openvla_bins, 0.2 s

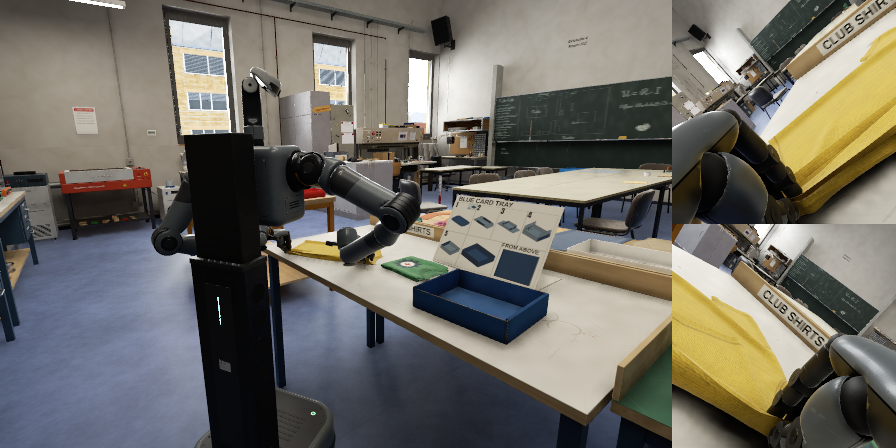R 114 142 1480, 22 80 56, 44 -60 67, 1, tips 14 38 123, 24 54 125, 6 57 125, -13 56 122. L -224 115 1658, 23 80 55, -45 59 -67, 0, tips 14 -38 123, 24 -52 125, 6 -56 125, -13 -56 122. Base. Camera 1292, -2 -98 -22

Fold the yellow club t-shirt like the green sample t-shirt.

128 128 128 128 128 128 118 128 108 129 129 144 127 128 136 128 127 134 126 128 128 128 128 128 128 122 128 147 130 130 114 127 128 118 128 127 120 127 128 128 128
